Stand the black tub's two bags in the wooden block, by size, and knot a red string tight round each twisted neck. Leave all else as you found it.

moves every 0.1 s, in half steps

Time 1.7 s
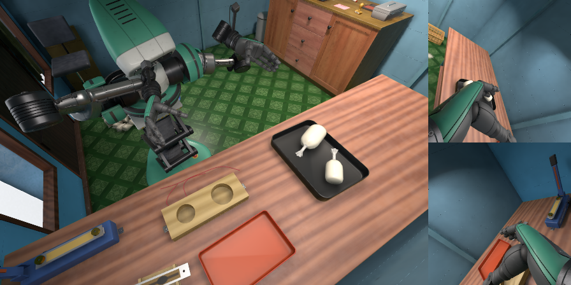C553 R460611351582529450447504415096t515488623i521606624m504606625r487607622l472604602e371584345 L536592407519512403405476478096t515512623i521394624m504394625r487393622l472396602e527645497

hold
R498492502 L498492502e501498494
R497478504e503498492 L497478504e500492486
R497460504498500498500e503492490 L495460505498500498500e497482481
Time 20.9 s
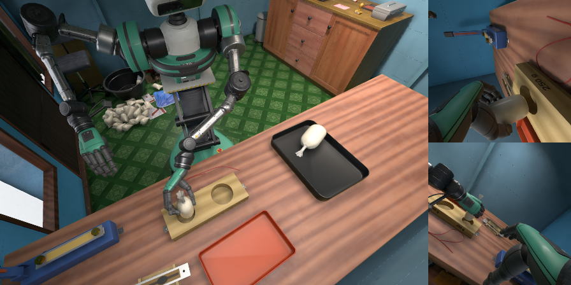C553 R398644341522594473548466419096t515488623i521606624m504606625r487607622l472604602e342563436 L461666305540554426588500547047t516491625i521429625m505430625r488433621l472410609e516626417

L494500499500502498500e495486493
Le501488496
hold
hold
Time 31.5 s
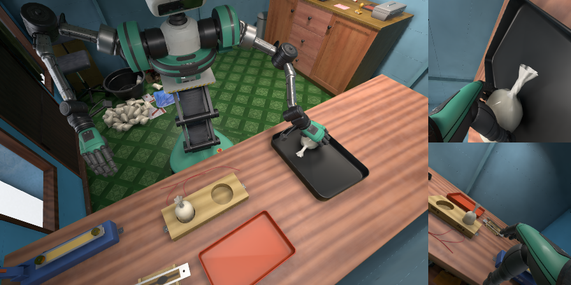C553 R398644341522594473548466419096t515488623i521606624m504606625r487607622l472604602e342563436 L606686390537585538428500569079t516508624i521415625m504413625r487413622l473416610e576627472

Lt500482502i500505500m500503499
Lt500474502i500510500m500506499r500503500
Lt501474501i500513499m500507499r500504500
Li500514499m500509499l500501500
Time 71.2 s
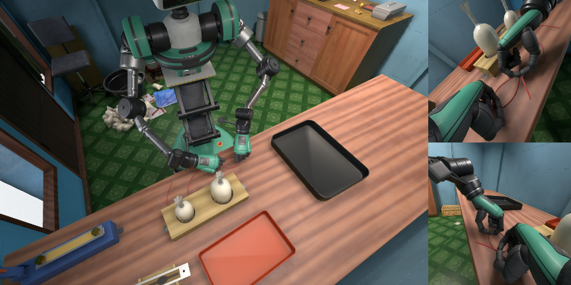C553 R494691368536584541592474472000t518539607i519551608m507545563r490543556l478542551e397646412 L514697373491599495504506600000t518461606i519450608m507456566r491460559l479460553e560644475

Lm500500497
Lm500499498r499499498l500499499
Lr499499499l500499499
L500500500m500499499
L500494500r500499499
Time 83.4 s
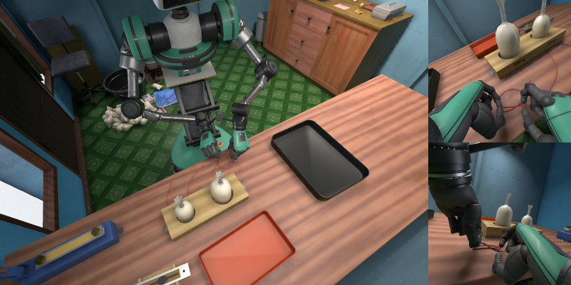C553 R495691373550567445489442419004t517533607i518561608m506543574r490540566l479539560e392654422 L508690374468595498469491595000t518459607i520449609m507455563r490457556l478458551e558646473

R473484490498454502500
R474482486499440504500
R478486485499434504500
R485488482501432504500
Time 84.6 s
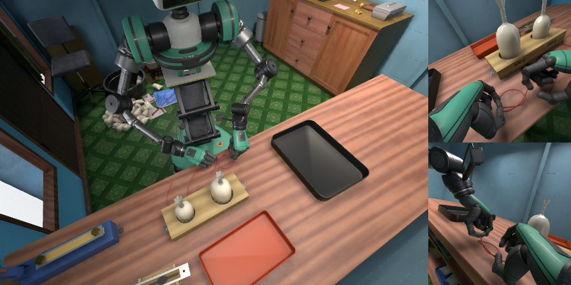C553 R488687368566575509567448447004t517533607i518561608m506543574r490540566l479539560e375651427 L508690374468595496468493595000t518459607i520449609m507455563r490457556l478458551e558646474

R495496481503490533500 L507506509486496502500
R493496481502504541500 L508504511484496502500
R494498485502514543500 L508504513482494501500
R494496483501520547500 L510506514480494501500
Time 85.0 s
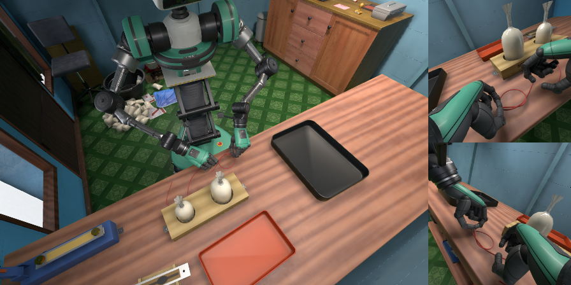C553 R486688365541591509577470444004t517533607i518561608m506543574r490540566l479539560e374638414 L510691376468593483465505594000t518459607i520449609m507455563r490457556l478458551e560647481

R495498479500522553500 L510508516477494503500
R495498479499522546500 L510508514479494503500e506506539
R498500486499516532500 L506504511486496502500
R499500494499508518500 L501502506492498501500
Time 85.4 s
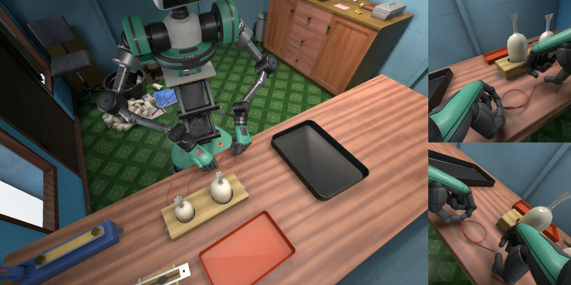C553 R484688361515599505575492434004t517533607i518561608m506543574r490540566l479539560e381635409 L512692378467590470462516591000t518459607i520449609m507455563r490457556l478458551e561649489

R498500498501504508500 L500500502496500499500
R498500500501502504500 L500500500
R500498500500500502500
hold
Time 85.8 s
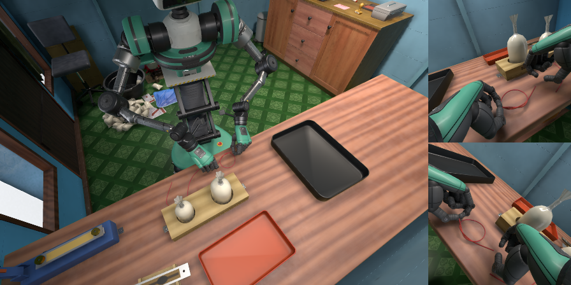C553 R484688361512599506574495433004t517533607i518561608m506543574r490540566l479539560e382635408 L512692378467589469462517591000t518459607i520449609m507455563r490457556l478458551e561649490

hold
R500500500
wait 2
R502500500500498500500
R506506501498492502500
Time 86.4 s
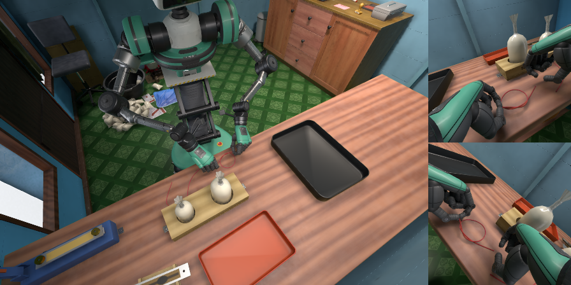C553 R484688360512599505575495434004t517533607i518561608m506543574r490540566l479539560e382635408 L512692378467589469462517591000t518459607i520449609m507455563r490457556l478458551e561649490

R512516502498482502500
R518526503498474502500
R520532503496470501500
R514532504496478501500
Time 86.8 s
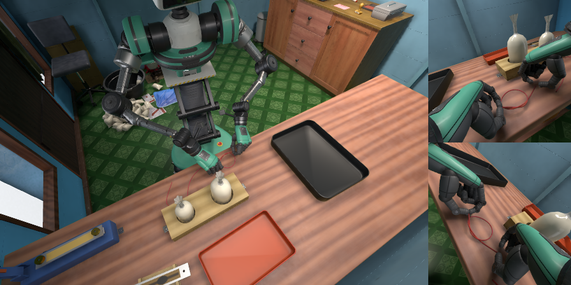C553 R488694361509599505586494449004t517533607i518561608m506543574r490540566l479539560e386635407 L512692378467589469462517591000t518459607i520449609m507455563r490457556l478458551e561649490

R508528503498488502500
R502518502500496500500
R500510500
hold
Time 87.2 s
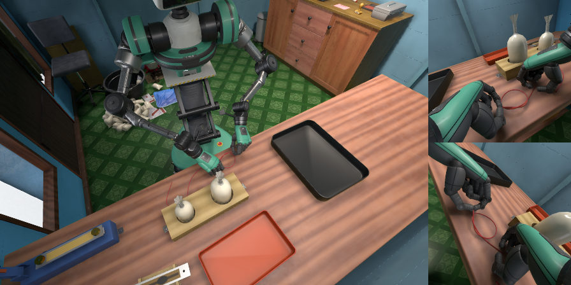C553 R488697361509599505587494452004t518533606i518561608m506543574r490540566l479539560e388636407 L512692378467589469462517591000t518459607i520449609m507455563r490457556l478458551e561649490

hold
R500504500
hold
Rt500503500i500497500
Rt500505500i500495500
R500502500i500495500
Ri501495500
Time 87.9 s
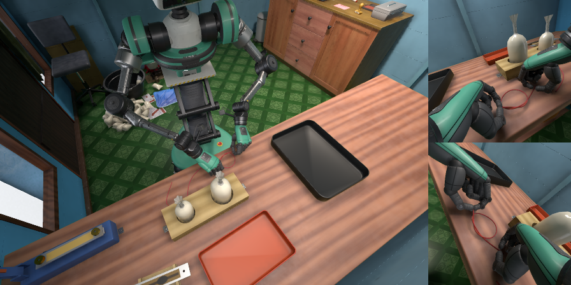C553 R488697361509599505587494452000t518537606i518557608m506543574r490540566l479539560e388636407 L512692378467589469462517591000t518459607i520449609m507455563r490457556l478458551e561649490

Ri501495500
R498500500i501495500
Rt500502501
Rt500503500i500497499
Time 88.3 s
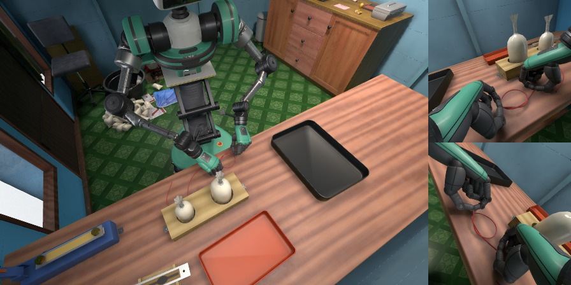C553 R488697361509599505587494452000t518538606i520552608m506543574r490540566l479539560e388636407 L512692378467589469462517591000t518459607i520449609m507455563r490457556l478458551e561649490

Rt500504500i500496498
Rt500504500
Rt500499500i500499500
Rt501503498i501496497m500500499r500500499l500500499
R500498500t501506496i502493495m500500497r500500497l500500498
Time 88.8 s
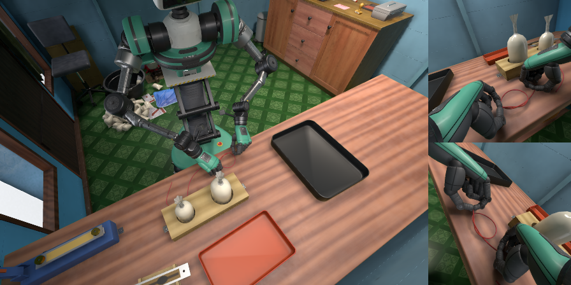C553 R488697361509599505587494452000t518540606i519551608m506543573r490540566l479539559e388636407 L512692378467589469462517591000t518459607i520449609m507455563r490457556l478458551e561649490

R500494500t501508495i502492494l501500497 L500498500
R498486500500502500500m500500497r500500497 L500494500497498504500
R496482497498506498500m500500497r500500497l501501497 L500490500495496507500
R494484497497512495500m500500497r500500497 L500484502492494513500
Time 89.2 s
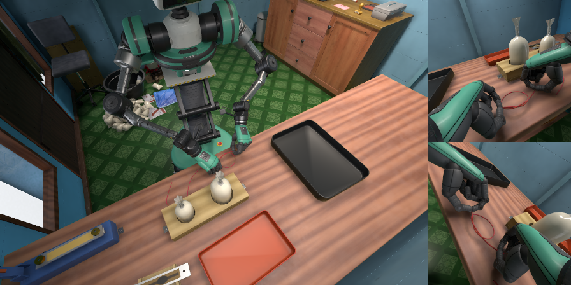C553 R488694361510599504586493449000t518540606i519551608m506544569r490540562l479539556e387636407 L512691378465587467460518590000t518459607i520449609m507455563r490457556l478458551e561649490

R490488497497518495500i502492495m500500497r500500497l500500498 L500478502491494519500
R487490494497520495500m500500497r500500497l500500498 L498472502489492523500
R487492494497520495500m500500497l500500498 L498470500487492522500
R487488494497520493500m500500497r500501497l500501498 L498468500487492520500
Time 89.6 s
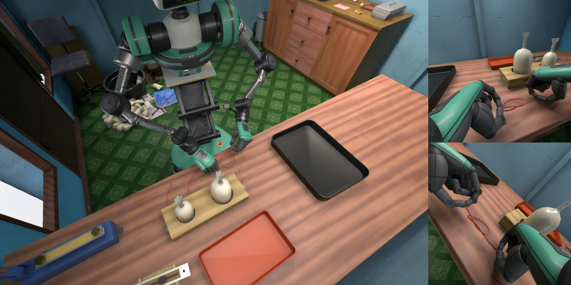C553 R485692359514599500577489437000t518540606i519551608m507544566r491540559l479540553e383637409 L511684378454578457452518586000t518459607i520449609m507455563r490457556l478458551e561650495

R485480494495520493500m500500497 L498464498489494517500
R483464493495520491500m500501498l500501499 L499456494493498507500
R481446495497518491500r499501499l500501499 L501446490497502495500
R479428495498514490500m500501499 L502438486498504484500e521474471
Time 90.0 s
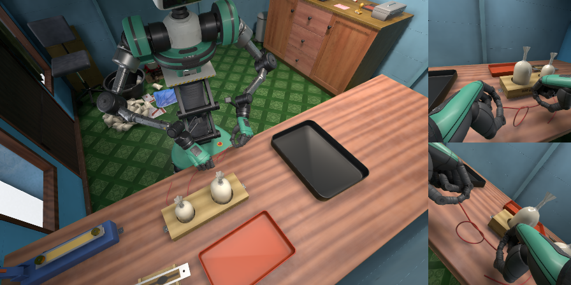C553 R482683358520598495567482428000t518540606i519551608m507544563r490541557l478541551e378637412 L511674376452575454451521584000t518459607i520449609m507455563r490457556l478458551e561650496

R477418492496512487500r499501499l500501499 L502432484502508476500
R477412494496512487500r500501499 L505430482502510474500
R477412494498512488500 L503428482502510472500
R477412494498512486500 L503428482502508472500
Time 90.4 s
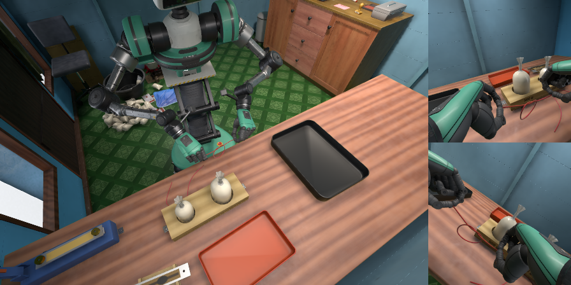C553 R477665356529595490558474423000t518540606i519551608m507545563r490542556l478542551e371633413 L512660372465583457461529587000t518459607i520449609m507455563r490457556l478458551e565643487

R477412494498512486500r500501500e469472501 L502430484504508472500
R477414494498512488500e474470500 L503432482504510474500
R479416493496512487500e480474501 L503432478502510474500
R484430487496516489500 L503442466499508478500
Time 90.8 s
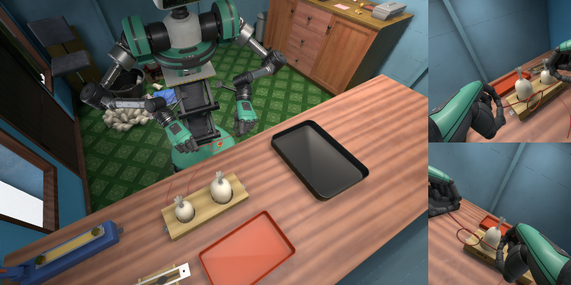C553 R473647355537592484548467419000t518540606i519551608m507545563r490543556l478542551e365628414 L513646368479589460473534590000t518459607i520449609m507455563r490457556l478458551e567637477

R487446482495520493500 L503456454499508482500
R492466473494522497500 L506474436498508488500
R497482467492526499500 L506484422495508493500
R501490464492528501500 L505490414495508495500
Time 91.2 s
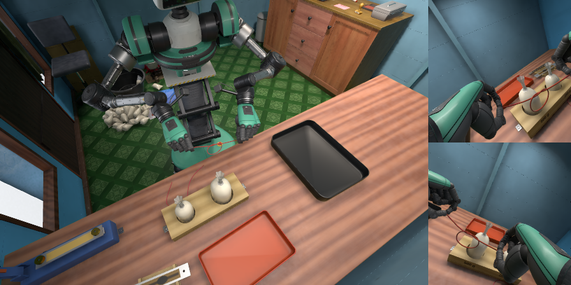C553 R471641348535590474532462413000t518540606i519551608m507545563r490543556l478542551e367628412 L514641354484590460481537591000t518459607i520449609m507455563r490457556l478458551e563633466

R501492464493528503500 L505492412493508495500e472482447
R501494466493528503500 L504494418492508497500e473482451
R500496470494524501500 L503494428492506497500e472484457
R501496478494518501500 L504496448494504497500
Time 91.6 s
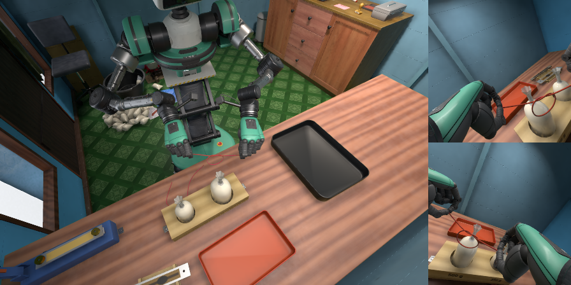C553 R471639341528589464516459410000t518540606i519551608m507545563r490543556l478542551e375630409 L515639337485589457488541590000t518459607i520449609m507455563r490457556l478458551e557629455

R500496488496510501500 L503496468
R501500496 L502500486
R500500498500502500500 L499500494498500500500
hold
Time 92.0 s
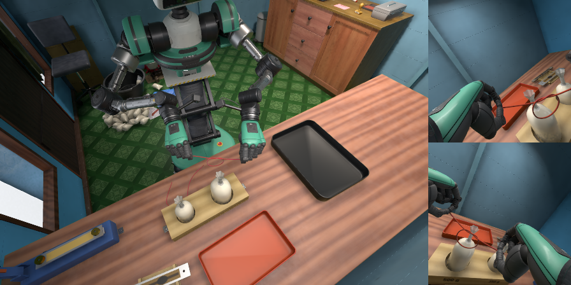C553 R471639340527589462513458410000t518540606i519551608m507545563r490543556l478542551e377631408 L515639334485589456488542590000t518459607i520449609m507455563r490457556l478458551e554628452

hold
L500498500
hold
hold
